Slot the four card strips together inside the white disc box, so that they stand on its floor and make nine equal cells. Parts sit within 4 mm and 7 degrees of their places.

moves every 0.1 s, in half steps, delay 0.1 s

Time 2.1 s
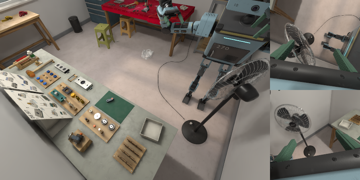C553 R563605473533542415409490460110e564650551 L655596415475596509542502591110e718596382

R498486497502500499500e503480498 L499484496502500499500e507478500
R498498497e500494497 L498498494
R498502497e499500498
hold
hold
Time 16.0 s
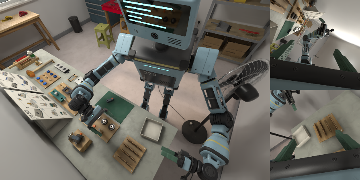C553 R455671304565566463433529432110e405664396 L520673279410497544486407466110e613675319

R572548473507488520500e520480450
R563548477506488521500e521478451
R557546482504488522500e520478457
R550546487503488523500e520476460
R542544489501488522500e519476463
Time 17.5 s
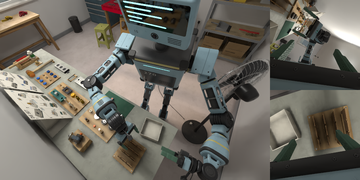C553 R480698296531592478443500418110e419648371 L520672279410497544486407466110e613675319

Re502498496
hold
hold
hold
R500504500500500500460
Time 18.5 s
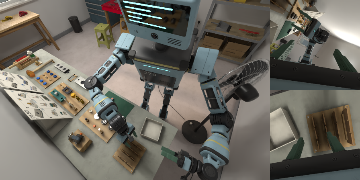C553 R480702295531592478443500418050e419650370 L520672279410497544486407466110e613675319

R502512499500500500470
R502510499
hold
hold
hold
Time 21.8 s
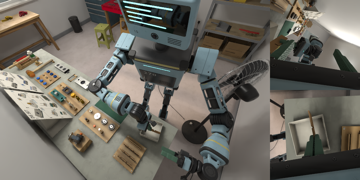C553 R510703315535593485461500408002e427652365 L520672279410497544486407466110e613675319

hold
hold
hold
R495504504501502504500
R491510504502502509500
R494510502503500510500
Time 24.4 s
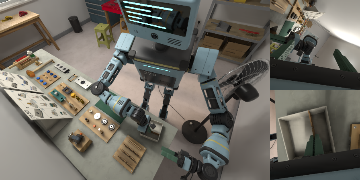C553 R509716315535592485462499408002e427659368 L520672279410497544486407466110e613675319

R500506500
hold
hold
R500502500500500500518
hold
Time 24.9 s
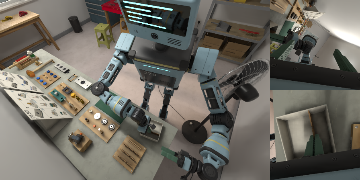C553 R509717315535593485462499408010e428660368 L520672279410497544486407466110e613675319

hold
hold
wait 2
R500480500
R499458498
R491436492500502500500
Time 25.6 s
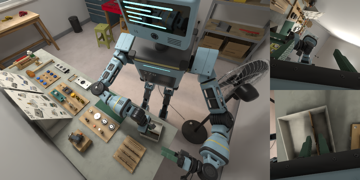C553 R509713315535592484462499408020e427658367 L520672279410497544486407466110e613675319

R480428483500504500500
R455446464500508500500
R436474448502512499500
R427490440500514497500
R424494440499514498500
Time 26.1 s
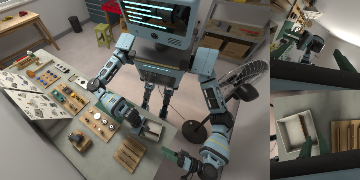C553 R494701303534592481453500412020e422651368 L520672279410497544486407466110e613675319

R424496440500514500500
R424496440500514500500
R432502444499512498500
R442510454499512498500
R464520472
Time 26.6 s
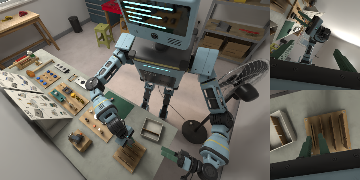C553 R476702288533592477443500418020e422650368 L520672279410497544486407466110e613675319

R486528488
R498520497
R500508500
R500500500500502500500
Re499492498
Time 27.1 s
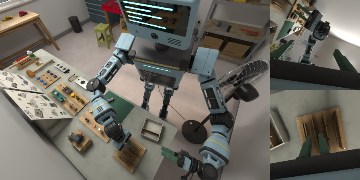C553 R475705287533592477442500418020e423652368 L520672279410497544486407466110e613675319

hold
hold
hold
hold
R498514501
R498528501
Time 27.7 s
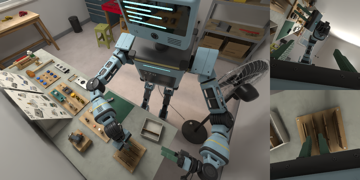C553 R475707287533592477442501419020e423652368 L520672279410497544486407466110e613675319

R500534500501498502500
R500530500
R500528500
R500526500
R500516500
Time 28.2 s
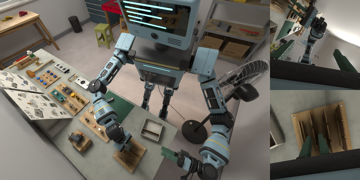C553 R475715287532592478443501418020e424656368 L520672279410497544486407466110e613675319

hold
hold
R500500500498500501480
hold
hold
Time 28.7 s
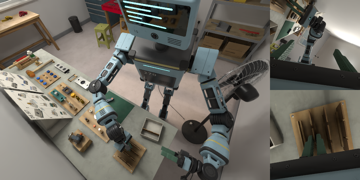C553 R475715287532592477443500418002e424656369 L520672279410497544486407466110e613675319

hold
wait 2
R500480500
R500456500
R505432504
R515426514502498499500
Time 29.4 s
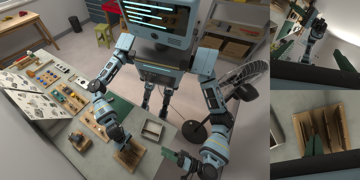C553 R475709287532592477443499418002e423652368 L520672279410497544486407466110e613675319

R537446535502494499500
R559478558500490500500
R569494568500488500500
R572498568500488500500
R572500568500488500500
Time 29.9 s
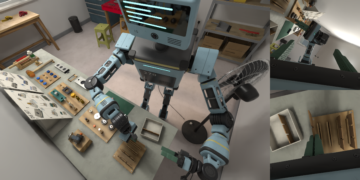C553 R489699301534592479449499414002e420650370 L520672279410497544486407466110e613675319

R572500568502488499500
R572500568502488499500
R571502567500488500500e513502490
R562506558500490500500e514504489
R549512548500492500500e514510492
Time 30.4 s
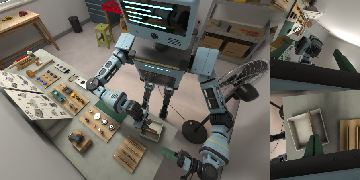C553 R508699320535592483459499409002e423651368 L520672279410497544486407466110e613675319

R531524531e510516497
R514528512499498498500
R502520503
hold
R500500500
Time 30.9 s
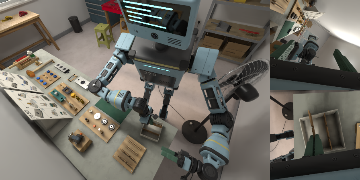C553 R514705325536592484462499408002e424654368 L520672279410497544486407466110e613675319

hold
R500502500501500502500
R500508500506498508500
R500514500507498512500
R500514500504500509500
R500514500
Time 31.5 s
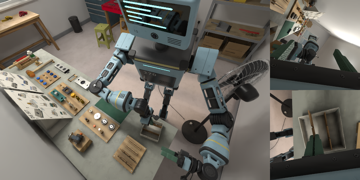C553 R514707325531594487462500407002e427654366 L520672279410497544486407466110e613675319

R502510499
R503506498
R502506499498500497500
R501508502497500492500
R498510501497500492500
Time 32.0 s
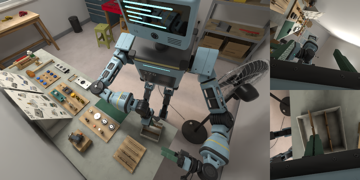C553 R514710325533593486462500407002e427656367 L520672279410497544486407466110e613675319

R497508500497500492500
R498506501
hold
hold
hold
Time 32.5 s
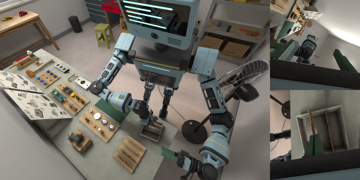C553 R514711325536592485462500407002e425657369 L520672279410497544486407466110e613675319

R500506500499500498500
R500514500
R500522500
R499522498
R500520500
R500516500
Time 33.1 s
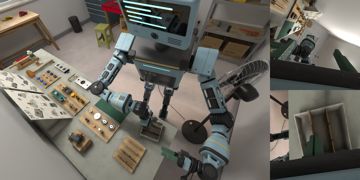C553 R514715325537592484462499407002e426660370 L520672279410497544486407466110e613675319

R500512500
R500506500
hold
hold
R500500500500502500518
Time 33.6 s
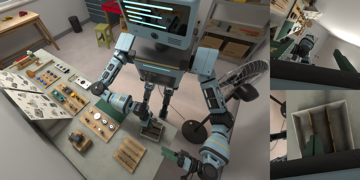C553 R514718325536592484462499408004e426661370 L520672279410497544486407466110e613675319

hold
hold
hold
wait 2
R500478500
R498454497
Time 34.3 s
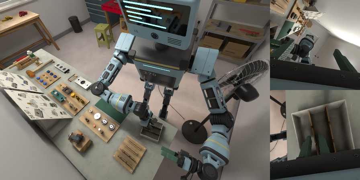C553 R514716325536592484461500408020e426660370 L520672279410497544486407466110e613675319

R486432485
R473428471499504498500
R451450449499508498500
R434480432500510497500e480476507
R425494424500510497500
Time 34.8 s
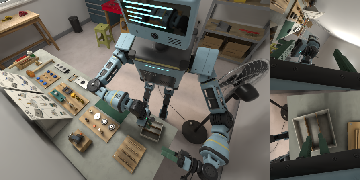C553 R504702314537591482457500410020e421652370 L520672279410497544486407466110e613675319

R424496422499510498500
R426496426499510498500
R425496424499510498500
R423498425499512498500
R426498426499512498500
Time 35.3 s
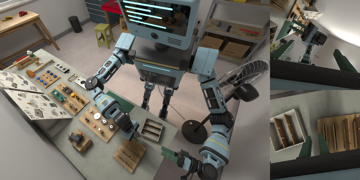C553 R485701295537590478449500414020e421650370 L520672279410497544486407466110e613675319

R431500429497510500500
R440506438497508500500
R460520460497506500500
R482530483
R495522494
